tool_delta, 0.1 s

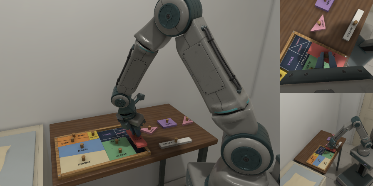R -7 481 760, 24 91 34, 81 0 -59, 14. Base. Camera 554, 1 36 93, 100 -2 0

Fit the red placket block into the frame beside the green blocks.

R493500513499499501486 B500500500
